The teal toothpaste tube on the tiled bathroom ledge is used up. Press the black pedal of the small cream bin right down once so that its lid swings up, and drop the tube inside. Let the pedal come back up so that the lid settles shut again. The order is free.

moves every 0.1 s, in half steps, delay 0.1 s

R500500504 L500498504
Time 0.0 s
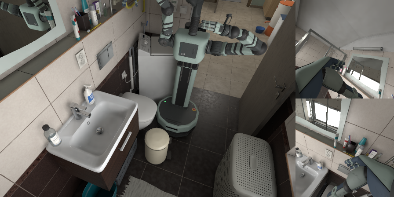C546 R472601553490587452409511539081t513490603i518589604m503590605r489590602e535613575 L578606495407497536532542585081t513510603i518411604m503411605r489410602e688655516

R495500502504498500500t500503501i500497501m500496500r500496500
R489502499510496503500t500505501i500495501m500495500r500495500
R479506494518494504500m500495500r500495500e493504492
R472510488524492505500m500498500r500497500
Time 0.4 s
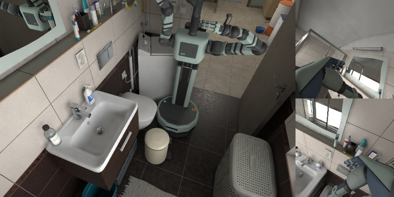C546 R470602552490590458408507538078t513494604i518584605m503585605r490585602e534614574 L578606495407497536532542585081t513510603i518411604m503411605r489410602e689655516

R467512486530490506500t500511502i500494501m500496500 L499500502
R464514487532488507500t500501500i500499500m500499500
R460514487534488508500
R460514487532488507500
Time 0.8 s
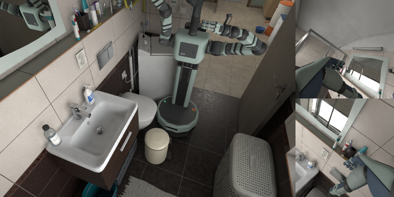C546 R463605549488597479405495530072t513498605i518582606m503583605r490584602e530616570 L578606495407497536532542585081t513510603i518411604m503411605r489410602e689655516

R462512486532486507500
R463514484533486510500
R462514483533486510500
R460516482533486510500
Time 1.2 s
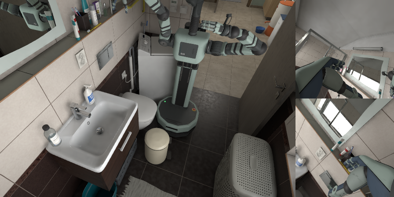C546 R456608546484599499403484520075t513496604i518583605m503583605r490584602e527618566 L578606495407497536532542585081t513510603i518411604m503411605r489410602e689655516

R460516482531484509500
R461516480531484509500
R460514482530484511500
R458516481530484511500
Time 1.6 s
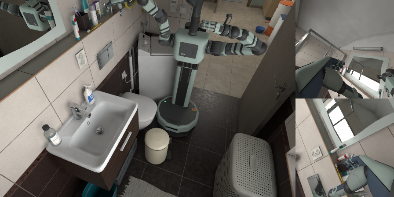C546 R447611542476595520403475504075t513496604i518583605m503583605r490584602e524621562 L578606495407497536532542585081t513510603i518411604m503411605r489410602e689655516

R460516482531484509500
R461518480531484509500
R458518481530484511500e482518482
R458518481530484511500
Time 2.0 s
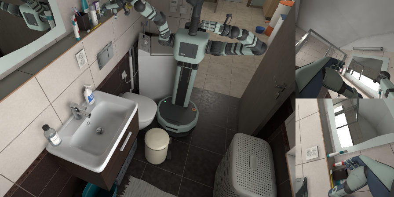C546 R438614538466586537406470486075t513496604i518583605m503583605r490584602e522624559 L578606495407497536532542585081t513510603i518411604m503411605r489410602e689655516

R458516481531484509500
R460518482533482510500
R460518482530482511500
R462518483530482511500
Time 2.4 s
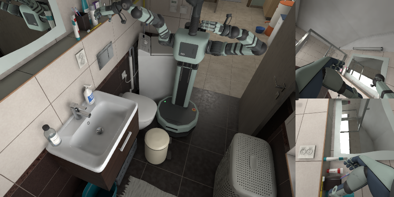C546 R427618534454571552412468465075t513496604i518583605m503583605r490584602e519627556 L578606495407497536532542585081t513510603i518411604m503411605r489410602e689655516

R461518485531482509500
R461518485531482509500
R461518485529482510500
R462518487529480510500
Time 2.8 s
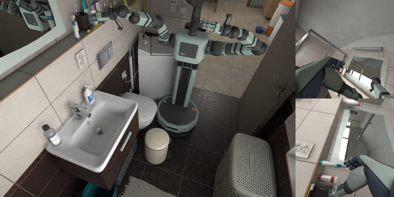C546 R419621530442555560420473447075t513496604i518583605m503583605r490584602e517628555 L578606495407497536532542585081t513510603i518411604m503411605r489410602e689655516

R462516490529480510500
R466516492529480510500
R468518493529480510500
R469516495529478510500
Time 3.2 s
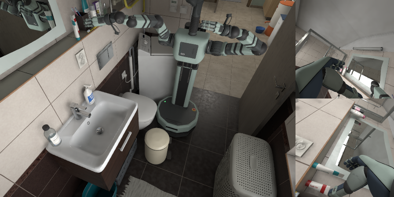C546 R412624528431540561429479433075t513496604i518583605m503583605r490584602e517628556 L578606495407497536532542585081t513510603i518411604m503411605r489410602e689655516

R469514500529478510500
R469512504527478509500
R471512508526480511500
R474510512526480511500
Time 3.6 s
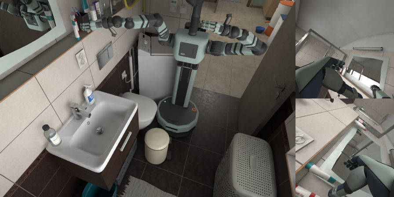C546 R404627527419520555443491418075t513496604i518583605m503583605r490584602e516626559 L578606495407497536532542585081t513510603i518411604m503411605r489410602e689655516

R480508512522484509500
R485502513515488505500
R492502507510492503500
hold
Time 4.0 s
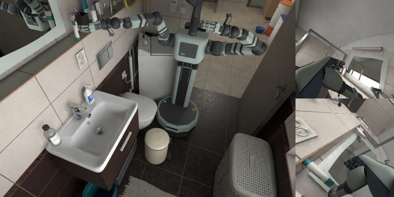C546 R400628528413509548451500413075t513496604i518583605m503583605r490584602e516624562 L578606495407497536532542585081t513510603i518411604m503411605r489410602e689655516

hold
hold
hold
R502496505
R501496507
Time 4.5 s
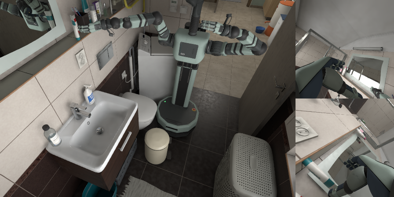C546 R400628528413509548452500413075t513496604i518583605m503583605r490584602e516624562 L578606495407497536532542585081t513510603i518411604m503411605r489410602e689655516

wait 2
R501498503
hold
R497498505t500502500i500498500m500498500r500498500
R486500511t500506500i500495500m500494500r500495500
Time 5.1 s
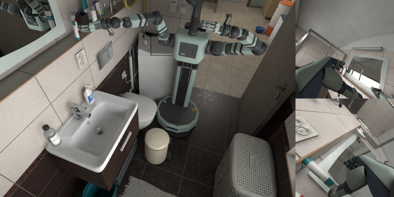C546 R400627529413509548452500413075t513496604i518583605m503583605r490584602e515624562 L578606495407497536532542585081t513510603i518411604m503411605r489410602e689655516

R470502519t500509500i500492500m500491500r500492500
R453506526500502500500t500511500i500490500m500489500r500490500
R442506531t500502500i500499500m500499500r500494500
R439506532502502501500t500514500i500493500m500496500r500494500
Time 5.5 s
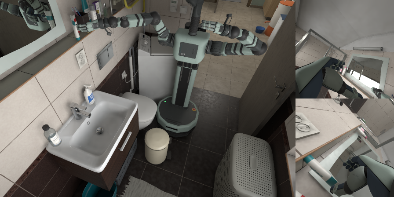C546 R394628532413509549451500413058t513504605i518575605m503575605r490576602e511626563 L578606495407497536532542585081t513510603i518411604m503411605r489410602e689655516

R444504532t500501500i500499500m500498500r500499500
R458504526499502502500t500503500i500496500m500495500r500497500
R470502521499502502500t500508499i500495500
R479500514t502524495i500486498m500493499
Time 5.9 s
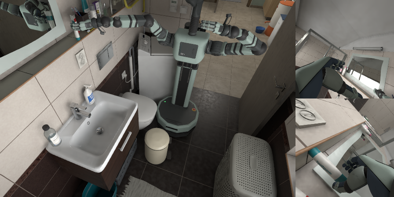C546 R382629538414509550450500414049t513510605i518571606m503571605r490571602e500630565 L577606495407498536532542585081t513510603i518411604m503411605r489410602e689655516

R487500512t500501500i500499500m500499500
Rt500491501
R500498504t499485502
hold
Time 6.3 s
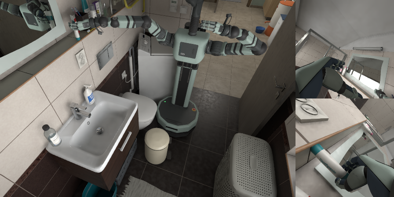C546 R379629540414508550449500414041t513515605i518567606m503568605r490570602e497633566 L577606495407497536532542585081t513510603i518411604m503411605r489410602e689655516

hold
hold
hold
hold
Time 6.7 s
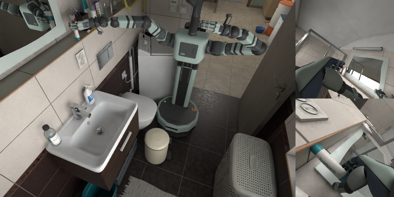C546 R379629540414508551449500414046t513510605i518568606m503569605r490570602e497633566 L577606495407497536532542585081t513510603i518411604m503411605r489410602e689655516

R504500502
hold
hold
Rt500502500
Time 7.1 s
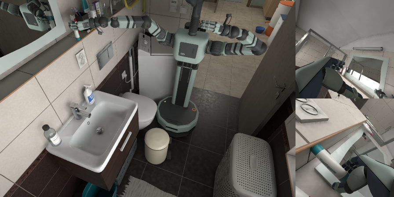C546 R379629540414508551449500414046t513510605i518568606m503569605r490570602e497633566 L577606495407497536532542585081t513510603i518411604m503411605r489410602e689655516

Rt500505500i500496500m500496500r500496500
Rt500506500i500495500m500495500r500495500
Rt500505500i500495500m500495500r500495500
Rt500505500i500494500m500495500r500495500
Rt500504500i500494500m500495500r500495500
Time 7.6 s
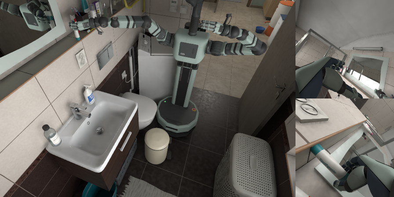C546 R379629540414508551449500414034t513516605i518563606m503563605r490564602e497633566 L577606495407497536532542585081t513510603i518411604m503411605r489410602e689655516

Rt500504500i500494500m500495500r500495500
Rt500505500i500494500m500495500r500495500
Rt500505500i500494500m500495500r500495500
Rt500505500i500494500m500495500r500495500
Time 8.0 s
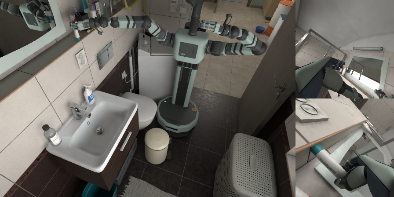C546 R379629540414508551449500414022t513521605i518555606m504557605r490558602e497633566 L577606495407497536532542585081t513510603i518411604m503411605r489410602e689655516

Rt500505500i500494500m500495500r500495500
Rt500505500i500494500m500495500r500495500
Rm500495500r500495500
Rt500500499i500499499m500495500r500495500
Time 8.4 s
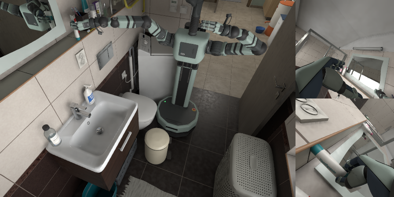C546 R379629540414508551449500414014t513524605i518551606m504551605r490552602e497633566 L577606495407497536532542585081t513510603i518411604m503411605r489410602e689655516

Ri500499499m500495500r500495500
Rt500501499m500494500r500495500
Rt501514497i500492498m500498499r500494500
Rt503530488i499483493m500494496
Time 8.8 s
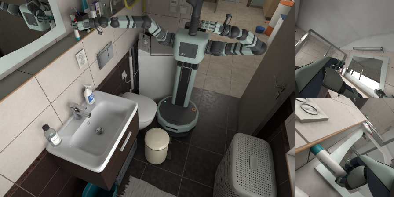C546 R379629540414508551449500414013t513523605i518549606m503547606r490546603e497633566 L577606495407497536532542585081t513510603i518411604m503411605r489410602e689655516

Rt506542477i498476488m501491493r501494497
R503494504t506543475i498475487m501489493r501491496
R504490502
R504482502t505541475r501493497
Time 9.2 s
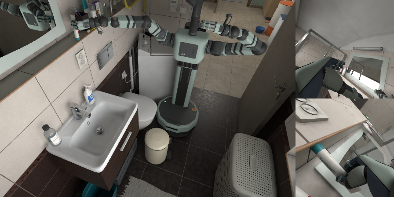C546 R379629540414508551449500414009t515527605i518549606m505547604r489543602e497633566 L577606495407497536532542585081t513510603i518411604m503411605r489410602e689655516

R506476501i498473486
R509476500
R509480500
R506486501
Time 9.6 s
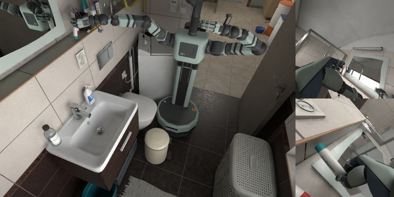C546 R380624539414508551449500414009t515527604i518550606m505547604r490543602e497632566 L577606495407497536532542585081t513510603i518411604m503411605r489410602e689655516

R504494502
hold
hold
R510494498 L500512500496500498500
R519492494 L499528497496500496500
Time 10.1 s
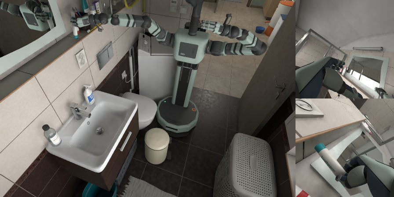C546 R380624539414509551449500414009t515527604i518550606m505547604r490543602e497632566 L577607495407498536532543585081t513510603i518411604m503411605r489410602e689655516

R533488488 L500548491493498492500
R546484480t502540476i498472485m499490496 L501560489492498489500
R563482473 L500572487490498488500
R575486466498502499500 L498578486488498487500
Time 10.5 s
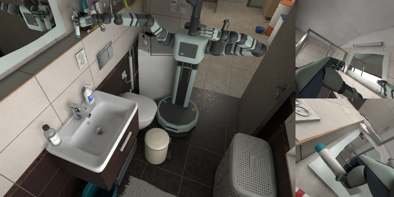C546 R389621534414508550449500414009t515527604i518550606m503546605r490543602e505628564 L576619493407507535534545582081t513510603i518411604m503411605r489410602e691659516

R578488465489506495500 L498582486487498487500
R573494465479508489500 L496584485487498485500
R567502469471510486500 L494584486489498486500
R564510471470512485500 L493582487489498486500
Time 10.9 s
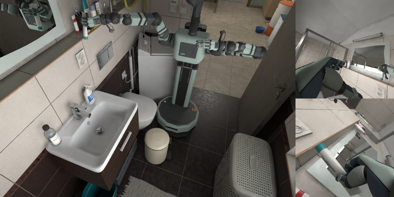C546 R405621527418520553445492417009t515527604i517550606m502546605r490543602e516625560 L576637489408519533538548579081t513510603i518411604m503411605r489410602e693664516

R563518473469512482500 L493582487489498486500
R563526473469510482500 L495582488489498486500
R562532475469510482500t501540476m502491495 L496582487489498486500
R562536475469512482500 L495584488490496484500
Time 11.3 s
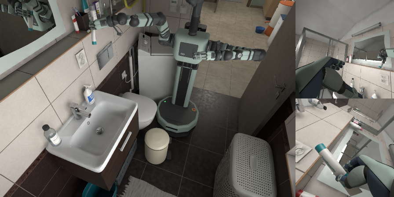C546 R418627520426542552437482425009t515527604i517550606m503546605r490543602e523624559 L574655486410531530542550576081t513510603i518411604m503411605r489410602e693668516

R559538476470512480500 L493582487490496484500
R559544476470512480500 L493584487490498484500
R561548477470512480500 L493584487489498486500
R563550478470514480500 L495584488489498486500e493518487
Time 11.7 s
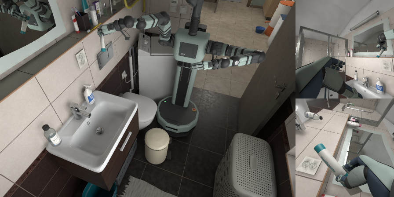C546 R430635515436560547429476434009t514527604i517549606m504547605r490543602e528623558 L573671483413542526546551573081t513510603i518411604m503411605r489410602e693670515

R563550478470514480500 L496582491490498484500e491518487
R563552478471514478500 L496584491490498484500e487516485
R564554479472514479500 L494584490488498483500e486512484
R568554480472516479500e509496504 L495584488487496485500e486514484
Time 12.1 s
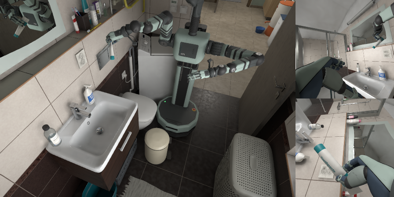C546 R445648509452580537418474449009t514527604i517549606m504547605r490543602e533622559 L573692480418554520551551569081t513510603i518411604m503411605r489410602e691674512

R571556480472516479500 L496582489489496486500e484514483
R571554480472516479500 L498584490490498484500e482516482
R575554480472518479500 L499584493488498483500
R578552479474520480500t500540476i498472484 L499584493488498483500
